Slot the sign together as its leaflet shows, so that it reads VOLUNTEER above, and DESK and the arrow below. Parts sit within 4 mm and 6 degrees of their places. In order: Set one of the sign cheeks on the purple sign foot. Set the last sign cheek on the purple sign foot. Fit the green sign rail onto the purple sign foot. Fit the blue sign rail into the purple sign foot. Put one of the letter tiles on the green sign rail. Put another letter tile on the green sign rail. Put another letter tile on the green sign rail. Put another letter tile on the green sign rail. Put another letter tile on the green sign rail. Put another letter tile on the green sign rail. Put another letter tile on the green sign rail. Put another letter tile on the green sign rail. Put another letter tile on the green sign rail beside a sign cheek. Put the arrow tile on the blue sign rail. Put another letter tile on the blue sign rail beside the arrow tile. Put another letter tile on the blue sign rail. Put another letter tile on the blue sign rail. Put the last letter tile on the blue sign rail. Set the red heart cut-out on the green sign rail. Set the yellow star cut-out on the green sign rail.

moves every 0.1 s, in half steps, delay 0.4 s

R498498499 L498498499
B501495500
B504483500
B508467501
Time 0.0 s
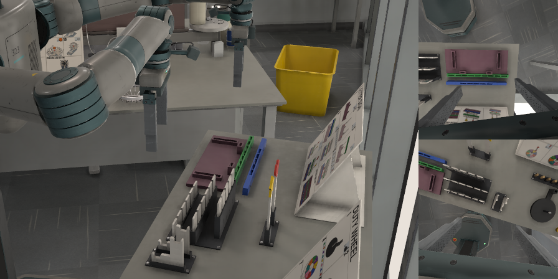C528 R473652542500600500490500400128e443596462 L527663664500600500510500600128e461606717

B512454501
B513448500
B513449500
B511457500
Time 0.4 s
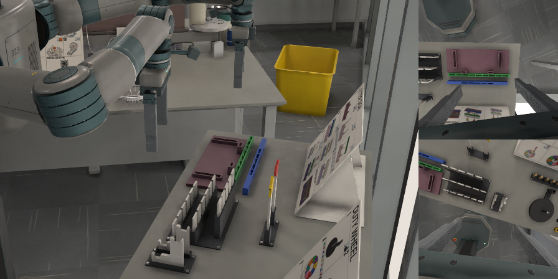C528 R473652539500600499490499400128e444596460 L527663661500600499510501600128e462606715

B507472501
B503489500
hold
hold
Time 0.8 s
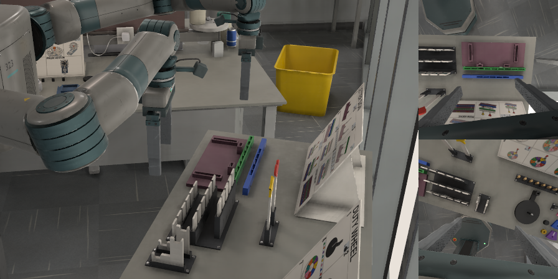C528 R477653515500600501490501400128e447596439 L531662637500600501510500600128e465606694

hold
hold
hold
hold
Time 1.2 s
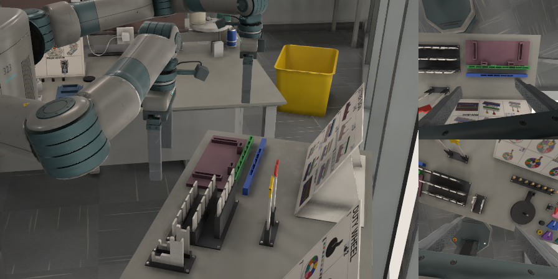C528 R477652512500600500491500400128e449595432 L531663634500600500509500600128e465606687

hold
hold
hold
hold
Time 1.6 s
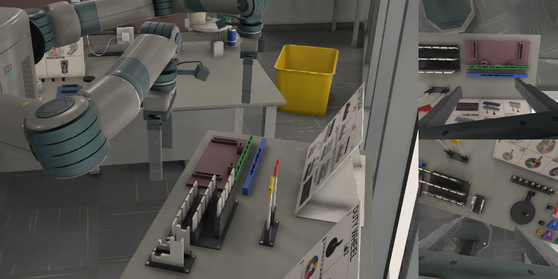C528 R477652511500600500490500400128e448596432 L532663633500600500510500600128e466606687

hold
R493498492 L494500493500500500460
R485498484 L492502488500500500460
R470498464 L486508472500502500460
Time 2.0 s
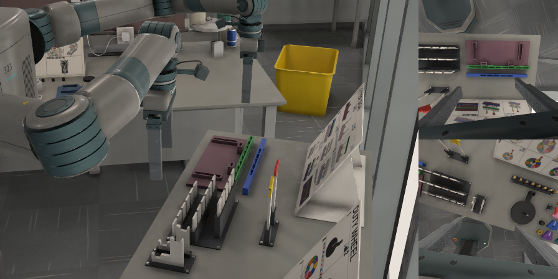C528 R477652512500600500490500400128e448596432 L531663634500600500510500600128e466606687

R454498442 L479514455500502500460
R437498416 L466524425500504500460
R425500400 L454534398500504500473
R417500392e391516411 L446542377500506500500
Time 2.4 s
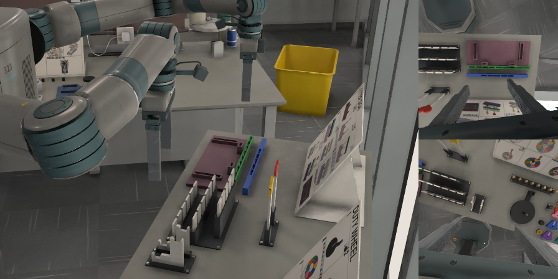C528 R476652510500600500490500400128e448596431 L531663633500600500509500600088e466606687

R414500389e380514415 L441546370500506500500
R414498390 L441546368500506500500e540516437
R414498390 L440548367500506500500
R414498390 L441548370500506500500
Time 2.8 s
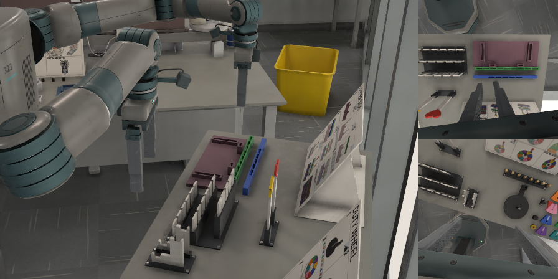C528 R467652498500600500490500400128e438597421 L526667621500600500511500599026e468608684

R413498392 L441548368498506499500
R420498400 L441548370498506499500
R428500412 L441548370497506501500
R446498436 L439548369497506501500e537526398
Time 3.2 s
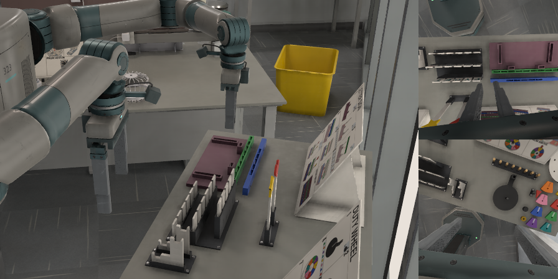C528 R454652480500600501490501400128e417600408 L517675600500600501515499599026e474611675

R464498459e442508487 L441548368497506501500e535528393
R480498480 L442548371500506500500
L442548371500506500500
L441550370500506500500
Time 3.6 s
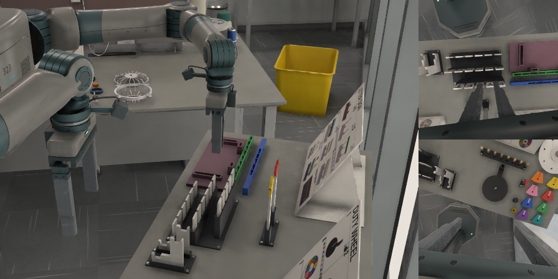C528 R442652464501600501490501400128e395605399 L508683579500600501518499598026e481616662

L441548370498506499500
L441546370498508499500
L443546375e502532380
L453548400498506499500
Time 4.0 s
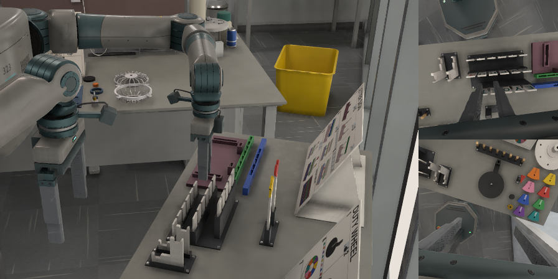C528 R439652460500600501490501400128e387606397 L500691558500600501521499598026e486620644

L467546428
L480534462
L490518484
hold
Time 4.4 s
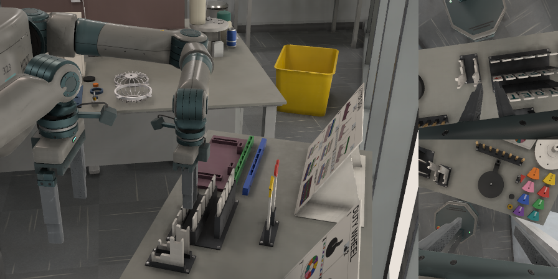C528 R439652460500600500490500400128e387606397 L491699537500600501525499597026e488626624

hold
hold
hold
hold
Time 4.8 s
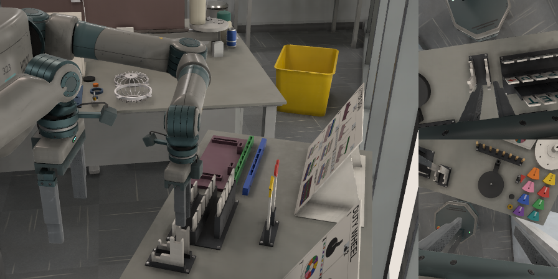C528 R439652460500600500490500400128e387606397 L488704530500600501526499597026e487629615

hold
R498496505 L498496504
hold
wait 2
L497498503
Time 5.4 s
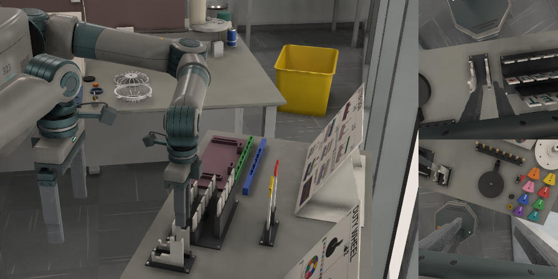C528 R439652460500600500490500400128e387606397 L488704530500600500526500597026e487630615

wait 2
L498512504
L498526504
L498540504
L497548501
L497548501
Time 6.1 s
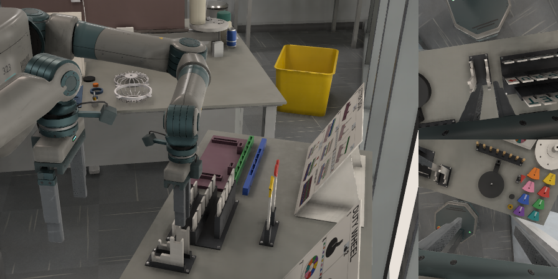C528 R439652460500600500490500400128e387606397 L487704531500600500526500597026e487630615

L497542501
L499528502
L499516502
hold
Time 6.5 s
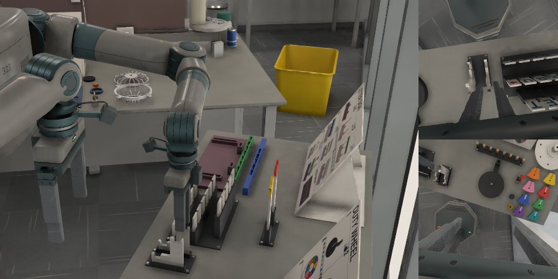C528 R439652460500600500490500400128e387606397 L487709531500600500526500597026e487633615

hold
hold
hold
L497498503500500500474
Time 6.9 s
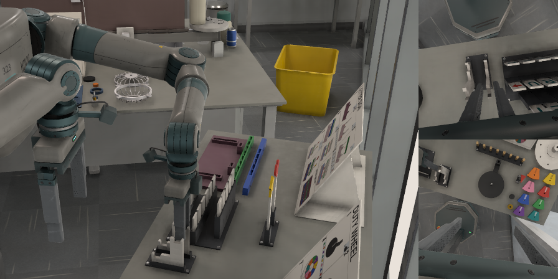C528 R439652460500600500490500400128e387606397 L488715531500600500526500597026e486636615

hold
hold
hold
L499490502
L499476502
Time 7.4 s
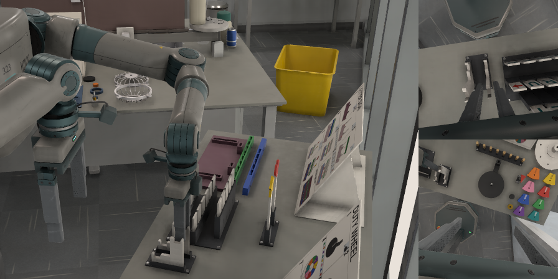C528 R439652460500600500490500400128e387606397 L487715531500600500526500597011e486637615

L499448502
L499414502e509448504
L500384504e511430505
L499366508e511416505
L504374530
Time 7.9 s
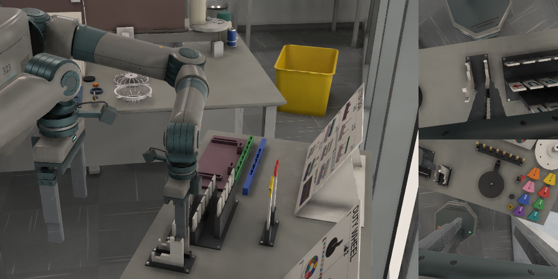C528 R439652460500600500490500400128e387606397 L487714531500600500526500597007e486636615

L514400566
L523438600
R498496504 L531474626
L532498638
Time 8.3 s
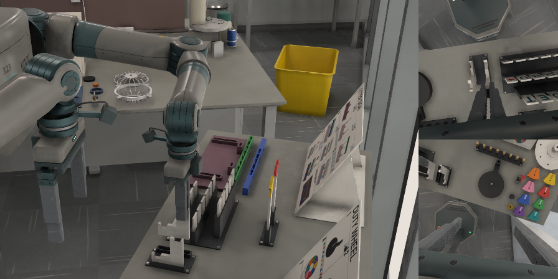C528 R439652460500600500490500400128e387606397 L488699531500600500526500597007e487627616

L534508643
L534512643e475502632
L532514642
L532514642
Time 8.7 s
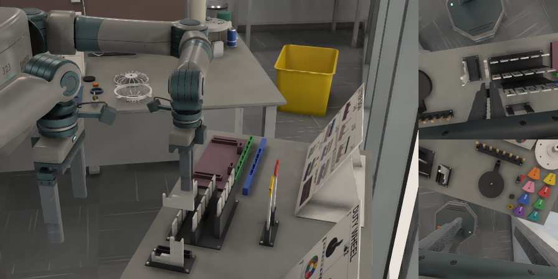C528 R439652460500600500490500400128e387606397 L491687543500600500526500597007e488619629

L534514643
L533514645
L533514645
L534512643e446498605
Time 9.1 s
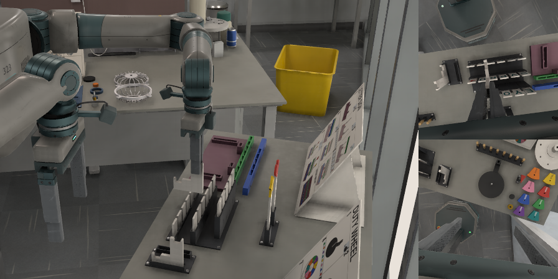C528 R439652460500600500490500400128e387606397 L496688565500600500526500597007e484620650

L534512643
L534512643
L534514643
L534514643
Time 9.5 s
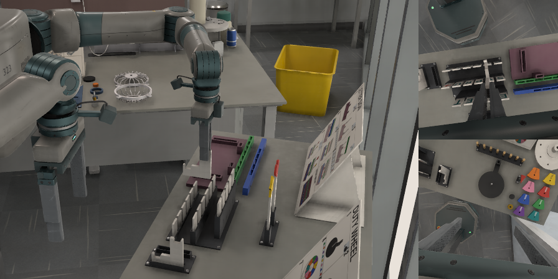C528 R439652460500600500490500400128e387607397 L502691588500600500526500597007e477621669

L534514643
L534514643e441498568
L534514643e444494560
L534512643
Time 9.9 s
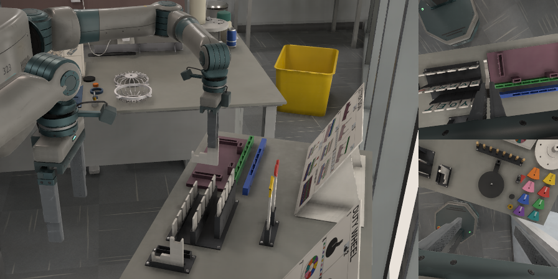C528 R439652460500600500490500400128e387606397 L507693610500600500526500597007e467621685

L534514643
L532512642
L532514642
L532512642
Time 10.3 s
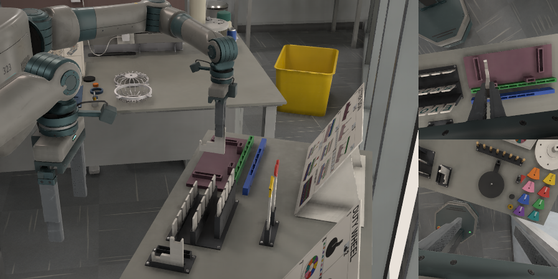C528 R439652460500600500490500400128e387606397 L513696632500600500526500597007e457621697

L533514640e476502520
L529518625e483498514
L522526596e493504506
L514526561
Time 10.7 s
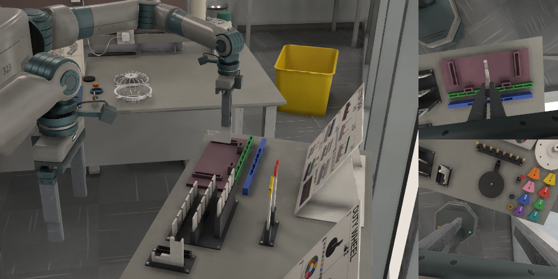C528 R439652461500600500490500400128e387606397 L519698655500600500526500597007e450621704

hold
L501506512
hold
hold
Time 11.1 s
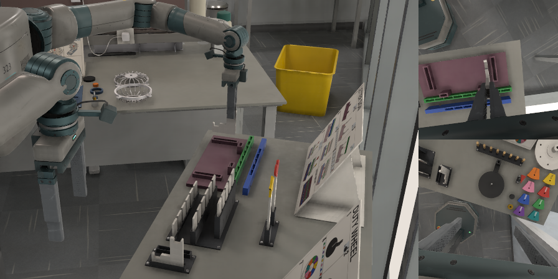C528 R439652461500600500490500400128e387606397 L523701675499600499526501597007e446622707

hold
hold
hold
hold
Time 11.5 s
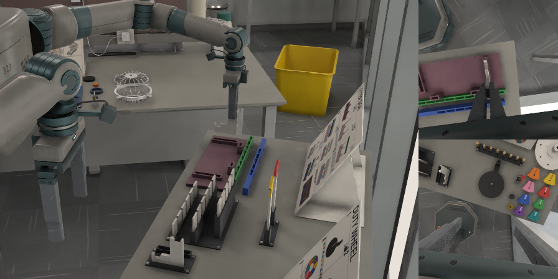C528 R439652461500600500490500400128e387606397 L524704679500600500526500597007e445623707

L499498497
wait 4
L496506498
L496516498
L496526498
L498530499
L497528501
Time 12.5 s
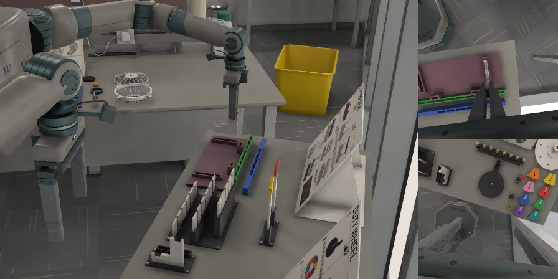C528 R439652461500600500490500400128e387606397 L525704679500600500526500597007e445623707

L497524501498500499500
L497520501
L498520499
L498518499
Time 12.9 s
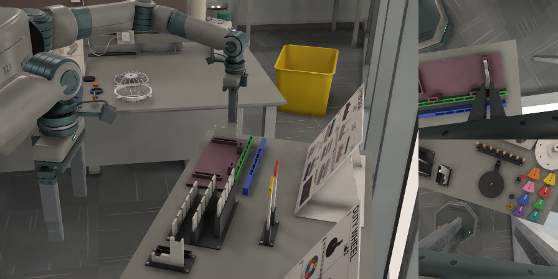C528 R439652461500600500490500400128e387606397 L524707678500600500526500597007e446624707

L498516499
L498510499
hold
hold
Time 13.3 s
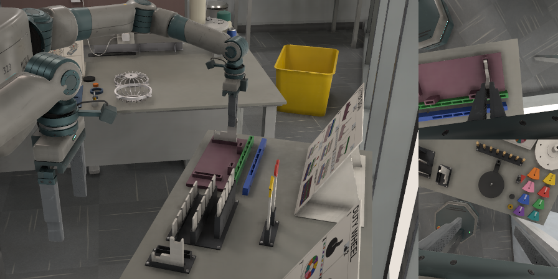C528 R439652461500600500490500400128e387606397 L524711679500600500526500597007e446626707

hold
hold
L498500499500500500519
hold
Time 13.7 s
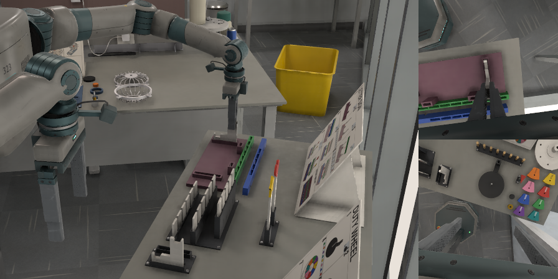C528 R439652461500600500490500400128e387606397 L524713679500600500526500597007e446627706

hold
hold
L498494499
L498478499
L496456498
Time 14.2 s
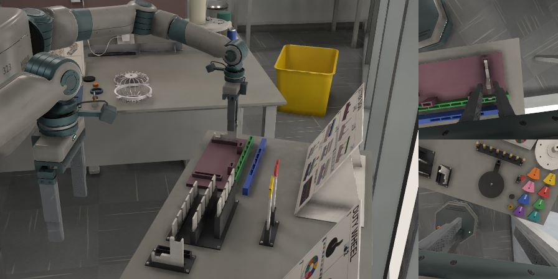C528 R439652461500600500490500400128e387606397 L524714678500600500526500597026e446627706

L494422489
L491398472
L481408434e511464496
L472436397
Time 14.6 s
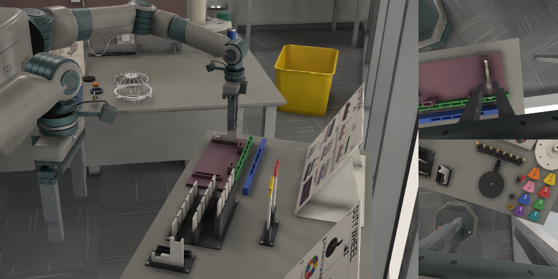C528 R439652461500600500490500400128e387606397 L524712678500600500526500597026e446627706

L465468370
L462488357
L460496352
L459500349e552506453
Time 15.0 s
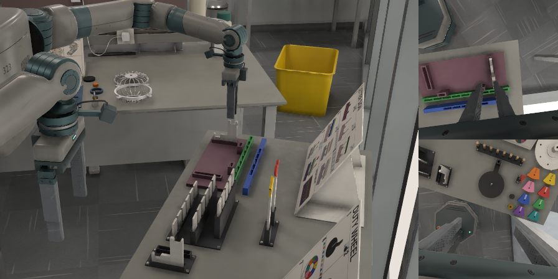C528 R439652461500600500490500400128e387606397 L523699673501600500526500597026e445622708

L458502351e557502447
L458502351
L458502351
L460502350
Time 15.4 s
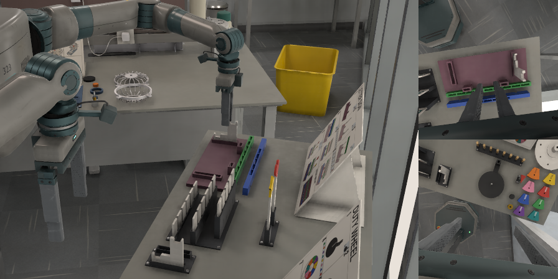C528 R439652461500600500490500400128e387606397 L518697650500600500526500597026e450621704

L460502350
L460502352e567512412
L460502352e566510403
L460502352e566510394
